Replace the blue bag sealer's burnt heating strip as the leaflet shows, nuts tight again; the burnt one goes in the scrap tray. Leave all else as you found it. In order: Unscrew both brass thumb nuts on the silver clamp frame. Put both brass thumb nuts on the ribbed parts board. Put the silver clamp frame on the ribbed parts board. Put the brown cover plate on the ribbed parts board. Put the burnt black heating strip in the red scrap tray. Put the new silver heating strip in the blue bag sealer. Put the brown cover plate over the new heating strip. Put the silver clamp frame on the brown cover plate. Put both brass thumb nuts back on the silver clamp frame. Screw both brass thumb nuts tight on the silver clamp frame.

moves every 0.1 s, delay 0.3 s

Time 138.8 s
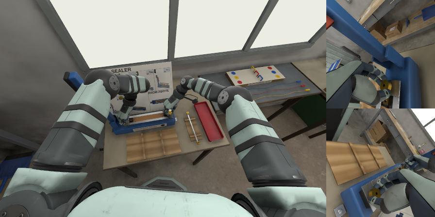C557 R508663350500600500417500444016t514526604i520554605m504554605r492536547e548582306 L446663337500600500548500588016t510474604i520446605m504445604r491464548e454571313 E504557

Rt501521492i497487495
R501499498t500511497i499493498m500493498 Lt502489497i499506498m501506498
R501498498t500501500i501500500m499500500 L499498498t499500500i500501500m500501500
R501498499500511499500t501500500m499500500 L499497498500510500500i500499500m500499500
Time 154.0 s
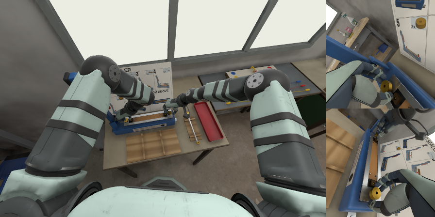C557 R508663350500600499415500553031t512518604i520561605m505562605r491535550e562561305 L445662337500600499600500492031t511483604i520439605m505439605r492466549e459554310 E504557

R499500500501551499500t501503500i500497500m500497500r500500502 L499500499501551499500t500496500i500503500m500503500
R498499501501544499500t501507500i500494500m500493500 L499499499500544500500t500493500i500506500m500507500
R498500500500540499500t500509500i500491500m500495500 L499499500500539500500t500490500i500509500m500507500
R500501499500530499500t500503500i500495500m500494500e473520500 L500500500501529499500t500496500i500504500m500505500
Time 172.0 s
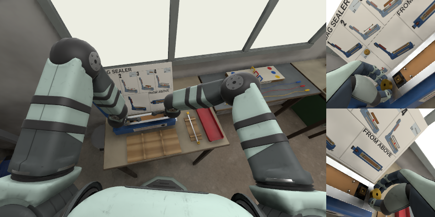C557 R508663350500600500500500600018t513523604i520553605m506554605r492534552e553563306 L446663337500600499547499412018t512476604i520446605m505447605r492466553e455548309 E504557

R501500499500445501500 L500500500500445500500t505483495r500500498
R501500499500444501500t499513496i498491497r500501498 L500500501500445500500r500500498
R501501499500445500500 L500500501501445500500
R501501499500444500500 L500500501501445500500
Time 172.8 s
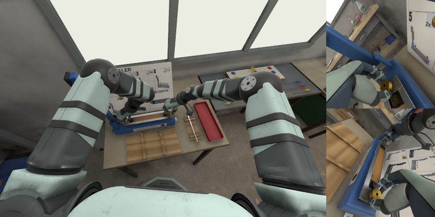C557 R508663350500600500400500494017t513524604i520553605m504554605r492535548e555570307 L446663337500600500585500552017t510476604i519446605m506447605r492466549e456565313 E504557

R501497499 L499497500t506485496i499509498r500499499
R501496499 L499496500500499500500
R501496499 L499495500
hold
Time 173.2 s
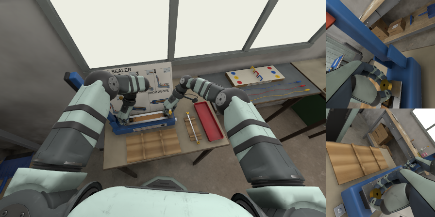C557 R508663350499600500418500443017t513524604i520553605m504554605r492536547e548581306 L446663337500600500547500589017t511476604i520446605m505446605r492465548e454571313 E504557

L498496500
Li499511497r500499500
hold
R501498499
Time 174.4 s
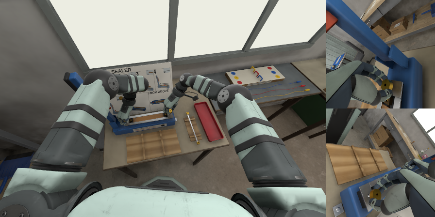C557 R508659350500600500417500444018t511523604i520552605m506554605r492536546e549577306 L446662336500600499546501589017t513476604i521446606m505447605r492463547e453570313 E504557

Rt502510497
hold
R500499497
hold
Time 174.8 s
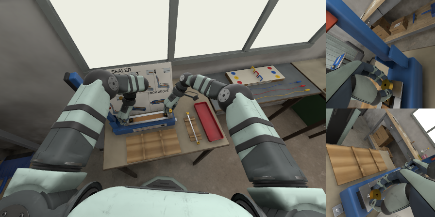C557 R508659350500600500417500444018t510523604i520552605m506554605r492537546e549577306 L446662336500600499546501589017t513476604i521446606m505447605r492463547e453570313 E504557

hold
L498499501t502489497i498508497m500505498
L498501501t501497499i499502499m500502499
Rt503510498 Lt500501500i500499500m500499500
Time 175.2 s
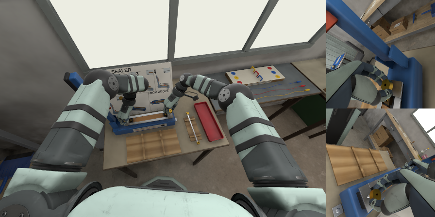C557 R508659349500600500417500444018t511523604i520552605m506554605r492537546e549577306 L446662336500600499546501589017t513476604i521446606m505447605r492463547e453570313 E504557

L498499500501504500500
L498499500500523500500t501501500i501499500m500499500
R499499498 L499499500500544499500t501501500i500499500
L500499499500553499500t501503500i500497500m500498500
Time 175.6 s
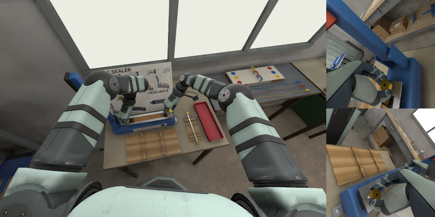C557 R508659350500600500417500444018t512523604i520552605m506554605r492537546e549577306 L446663337500600500547500588020t512477604i520444606m505445605r492463547e454570313 E504557

L500498498500555500500t500506500i500493500m500494499r500501503
L500498498500555500500t500505500m501493499r500501504
L500499499500554500500i499497500m501496500r500501504e513477492
L500500499500554500500r500501504
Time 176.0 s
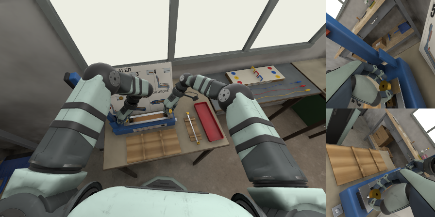C557 R508659349500600500417500444018t513523604i520553605m506554605r492537546e549577306 L446663337500600500591500542024t513479604i521442606m505443605r492463547e458560311 E504557

L500499499500554500500r500501504
L500499499500554499500r500501504
L500499499500552499500t500498500i500503499m500502500
L500499499501547499500t500495500i500507499m500505500
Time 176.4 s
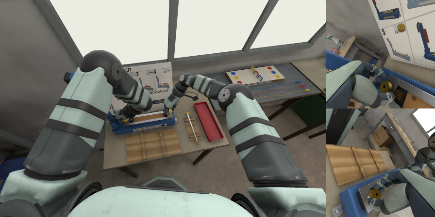C557 R508659349500600500417500444018t513523604i520553605m506554605r492537546e549577306 L445663337499600499591500460033t513483604i520438606m506438605r492465552e462550308 E504557

L500499499500541499500t500491500i500506500m500508500
L499500499500534500500t500496500i500504500m500505500
L500499500501519500500t500497500i500504500m500505500
L500500501501506499500i500502499m500501499
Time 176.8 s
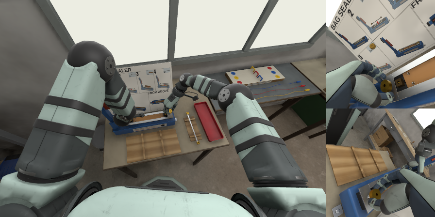C557 R508659349500600500417500444018t513523604i520553605m506554605r492537546e549577306 L446663337500600499539499408026t513480604i520442605m506441605r492466555e454546308 E504557

L501500500t501491498i500504499m500503499r500500498
L501500499500496500500t502484495i499506498m499506497
L501500499500482500500t502483494i499507498r500500497
L501500500500468500500t502483495i499508498m499507497
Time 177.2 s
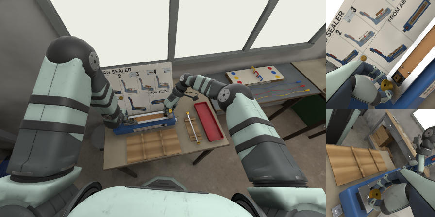C557 R508659349500600500417500444018t513523604i520553605m506554605r492537546e549577306 L446663337500600500515500401020t513478605i520445605m506446605r492466555e450545308 E504557

L501499501500459500500t502484495m500507498r500500498
L501499501500452501500r500500498
L500500501501447501500t504484495r500500498
L500500500501444501500
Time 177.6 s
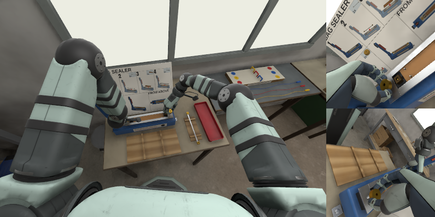C557 R508659350500600500417500444018t513523604i520553605m506554605r492537546e549577306 L446663337500600499546499411017t512476604i520446605m505447604r492466552e457548308 E504557

L500500501501444501500r500500498
L500500501501444501500
L500500501500445500500
Rt500511497m499495498 L499500501500445500500r500499498
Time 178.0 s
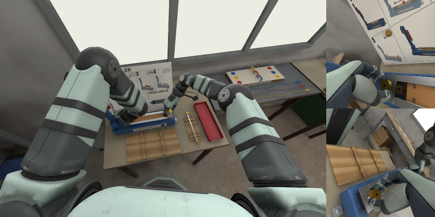C557 R508659350500600500417500444018t513523604i520553605m506554605r492537546e549577307 L445663337500600500596500471017t511476604i520446605m505447605r492466550e460554310 E504557

L499500500501444500500
L499500500501444501500
L499499500500454500500
L499498500501475500500t505484495m500507497r499499499
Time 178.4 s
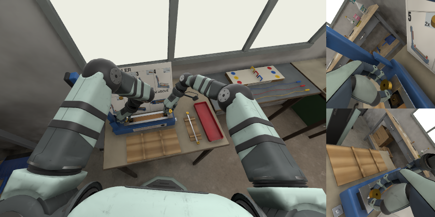C557 R508659350500600500417500444018t513523604i520553605m505554605r492537546e549577306 L446663337500600500585500552017t511476604i520446605m505447605r492465548e456565313 E504557

L498497500501492500500
L498495500
hold
L499497499
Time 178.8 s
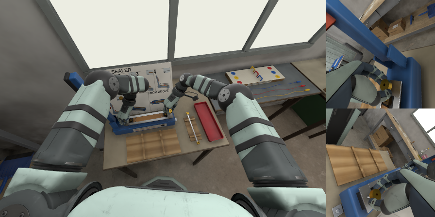C557 R508659349500600500417500444018t512523604i520553605m505554605r492537546e549577306 L446663337500600500547500588017t512475604i520445605m505446605r491464547e453571313 E504557

hold
hold
hold
Lt500485495i498509497
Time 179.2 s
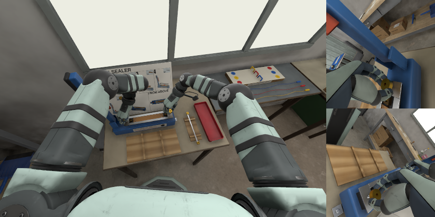C557 R508659349500600500417500444018t512523604i520553605m505554605r492537546e549577306 L446662337500600500547500588017t514476604i520445605m505447604r491464547e453570313 E504557

hold
L500499497
hold
hold
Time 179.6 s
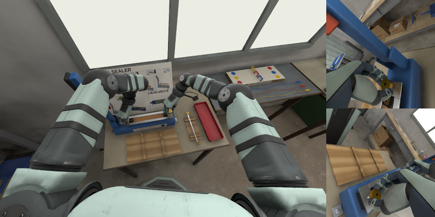C557 R508659349500600500417500444018t512523604i520553605m505554605r492537546e549577306 L446661337500600500547500588017t514476604i520445605m505447604r491464547e453570313 E504557

L500496498
R501499497 L500494497
R502498492500503500500 L501495491500503500500
R503498486500508500500 L502497485500507500500
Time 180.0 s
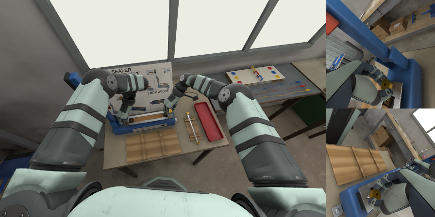C557 R508659349500600500417500444018t512523604i520553605m505554605r492537546e549577306 L446661337500600500547500588017t514476604i519445605m505447604r491464547e453569313 E504557

R504497479500511500500 L503497479500511500500
R505497475500513500500 L504497474500514500500
R505497472500516500500t501512497i499495499m500493498 L505497472500515500500
R506497470500517500500t501514496i499494499 L506498471499516500500
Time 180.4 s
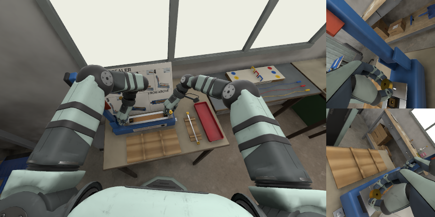C557 R509659345500600500413500450018t512523604i520552605m505554605r492537546e554568306 L446660333500600500553500585017t514476604i519445605m505447604r491464547e449564313 E504557

R506497469500517500500t501516495i499493498m500492497 L506498470499517500500
R506498470500517500500t501516495m500491497 L506498470500517500500t500485496
R506500472500517500500 L505499472500517500500
R505502473499517500500 L505502473500517500500
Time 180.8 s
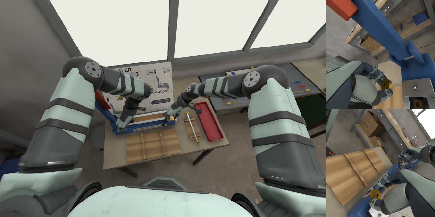C557 R511658334500600500404500473017t512524604i520552605m505554606r492537546e562556304 L448659321500600500572500569017t514476604i519445605m505447604r491464547e446558312 E504557

R504505475499517500500 L504505475500517500500
R504508477500517500500 L504508477499517500500
R503512479500517500500 L504511479499517500500
R503515481500517500500t501514496i499495498m500492497 L503514481500517499500
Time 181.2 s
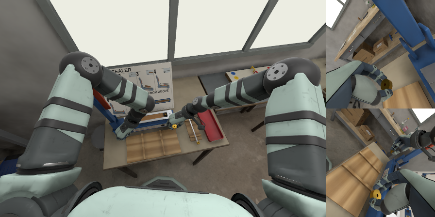C557 R513659322500600500400500499017t512524604i520551605m505554606r492537546e569552301 L451660310500600500588500548017t513476604i519445605m505447604r491464547e449556312 E504557

R503518484500517500500t501512497i499496499m500493497 L502517483500517499500
R502520486500517500500t501511497 L502520485500517500500
R502523487500517500500 L502523487500517500500
R502525488500517500500 L502524488500516500500
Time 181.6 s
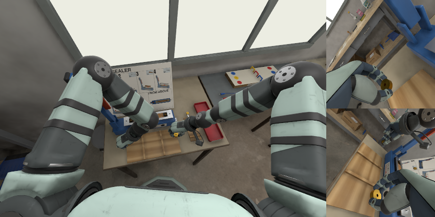C557 R515665313500600500403500525017t512524604i520552605m505554606r492537546e573558301 L452665301500600500597500523017t513476604i519445605m505447604r491464547e456561312 E504557

R501523490500515500500 L501522490500515500500
R500519492500513500500 L501519492500513500500
R500515493500510499500 L500515493500510500500
R500512494500508499500 L500512494501508500500e506517497
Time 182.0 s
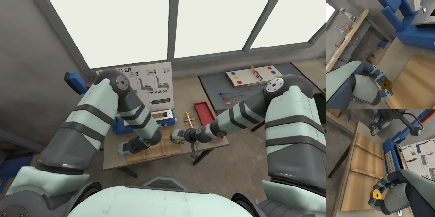C557 R516676308500600500413500549017t512523604i520552605m505554606r492537546e574569302 L453676296500600499600500498017t513476604i519445605m505447604r491464547e465572311 E504557

R500509496501506500500 L500509495501506500500e500515499
R500507497501505500500 L500507496500505499500t500484495m500506498e497511500
R500504498 Le497506500
L499501499500501500500
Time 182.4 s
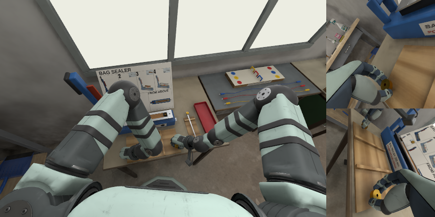C557 R516683306500600500421500561017t512523604i520552605m505554606r492537546e574576303 L454682293500600500599500483017t513476604i519445605m505447604r491464547e468580310 E504557

hold
L500499499
hold
hold
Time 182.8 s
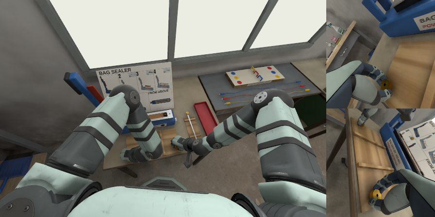C557 R516684305500600500423500564017t512523604i520552605m505554606r492537546e574578302 L454684293500600500598500480017t511476604i519445605m506447605r491464547e468581310 E504557

hold
hold
R499499500 L499500500
L498500501
R499500500
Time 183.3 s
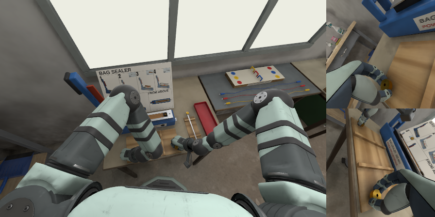C557 R516684305500600500423500564017t512523604i520552605m505554606r492537546e574578302 L454684293500600500598500480017t511476604i519445605m506447605r491464547e468581310 E504557

Lt503485495
hold
hold
Rt501506499i500498500m500496499 Lt501492498i500504499m500503499
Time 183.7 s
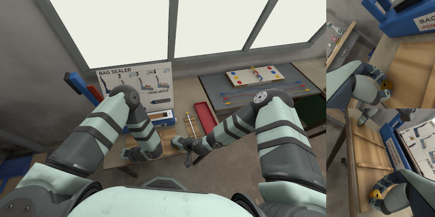C557 R516684306500600500423500564017t512523604i520552605m505554605r492537546e574578302 L453684293500600500598500480017t511476604i519445605m506447605r491464547e467581310 E504557

Rt500499500i500499500m500499500 Lt499500500i500501500m500499500
Ri500501500m500501500 Lt499501500i500499500
Lm500499500
Rt500500499i500502500m500501500 Lt499500500i500499500m500499500
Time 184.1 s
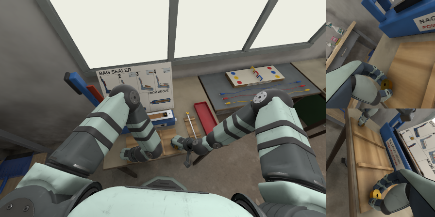C557 R516684306500600500423500564018t513523604i520552606m505554606r492537546e574578303 L453684293500600500598500480018t513476604i520445605m506447605r491464547e467581310 E504557

Rt500499500i500502500m500502500 Lt500501500i500499500m500499500
Rt500495500i500505500m500506500 Lt500505500i500495500m500495500
Rt500492501i500510500m500509500r500499504 Lt501508500i500492500m500491500r500501504
Rt500492501i500510500m500508500r500499505 Lt501508500i500492500m500491500r501503505
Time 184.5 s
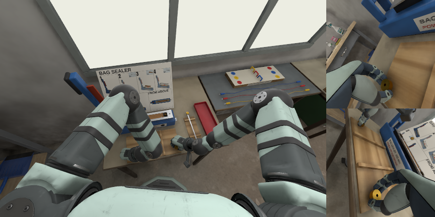C557 R516684306500600500423500564021t512521604i520554606m505556606r492537546e574578302 L453684293500600500598500480021t512478604i520443605m506445605r491464547e467581310 E504557

Rt500495500r500500505 Lr501502506
Rt500498500r500499504 Li500498500r500501505
Rr500499504 Lr500500504
Rr500498503
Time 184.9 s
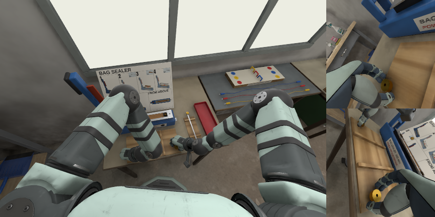C557 R516684306500600500423500564038t512514605i520563606m505565606r492535550e574578302 L453684293500600500598500480037t512485604i520435605m506436605r491466551e467581310 E504557

Rr500499502
R499497499500501500500i500501500 L500496499500502500500t500501500i500499500m500499500
R499492499500502500500 L500490499500505500500
R500488500500504500500t500499500i500502500m500502500 L499484500500509500500t500502500i500498500m500497500
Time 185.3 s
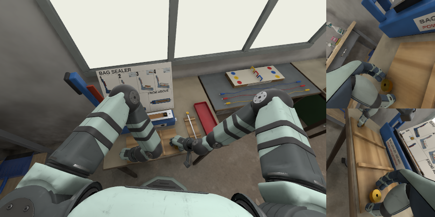C557 R516684306500600500423500564040t512512605i520565606m505566606r492534555e574578302 L453684293500600500598500480040t513487604i520434605m506435605r492466555e467581310 E504557

R500485500500505500500 L499479503501512500500t500502500
R499482502500506500500t500497500i500503500m500503500 L499476507501514500500t500503500i500497500m500497500
R498478506500508500500 L498475511500516500500t500503500i500497500
R496475512500509500500i500502500m500502500 L497476516500517500500t500503500i500497500m500498500
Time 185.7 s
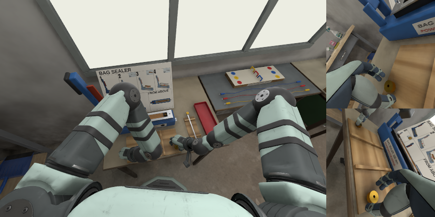C557 R516681306500600500426500567042t512512605i520566606m505567606r492534555e575574302 L453679294500600500595500470043t512488604i520433605m506433605r492466555e469576309 E504557

R494474518500510500500t500497500i500503500m500503500 L497477521500517500500t500503500i500497500m500497500
R492474524500512500500 L497478524500517501500
R492476528501512500500t500495500i500504500m500504500 L496481525500518500500t500504500i500496500m500496500e479476502
R492480530501512499500t500498500i500502500m500502500 L495484526500517500500t500503500i500498500
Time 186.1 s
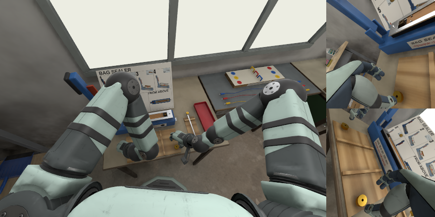C557 R515671310499600500435499576047t512510605i520569606m506569606r492534555e573564303 L453668300500600500585500447049t512491604i520430605m506430605r492466555e468564310 E504557

R491483532500512499500t500495500i500505500m500505500 L495487527501517500500t500504500i500496500m500496500
R491487534500513500500t500497500i500503500m500503500 L496490527501517500500i500498500m500498500
R492492535500514500500t500495500i500505500m500505500e485501503 L496493526500517500500t500503500i500497500m500497500
R493497533500513500500i500503500m500503500 L495497526500517500500t500503500i500498500
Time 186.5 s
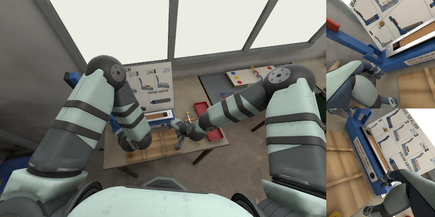C557 R512661323500600501450499587054t512506605i520573606m506573606r492534555e566555303 L451660312499600500568501427056t512495604i520426605m506426605r492466555e459554310 E504557

R494499530501511500500t500496500i499503500m500503500 L495499526500518500500t500503500i500497500m499497500
R494500525501509500500i499503500m500503500 L495499526500518500500t500503500i500497500
R495500520500508500500 L495500524500517500500m500497500
R497500516500507500500t501499500 L495500522501515500500t500502500i500498500
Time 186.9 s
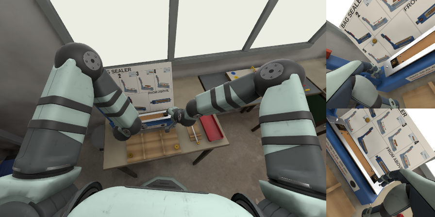C557 R509658339499600501468499595064t512501605i520578606m506578606r492534555e559556304 L449658324499600501546501411063t512498605i520423605m506423605r492466555e444548310 E504557

R497500513501505500500 L496500518501513500500
R499499509501503500500 L498499512500509500500m500499500
R500499503 L500499505
hold
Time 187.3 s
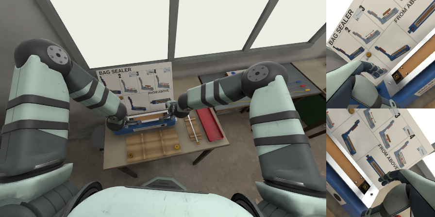C557 R507658347500600501480499598069t512499605i519581606m506580606r492534555e555558305 L448658335500600502524502403069t512501604i520420605m505420605r492466555e430546307 E504557

hold
hold
hold
hold
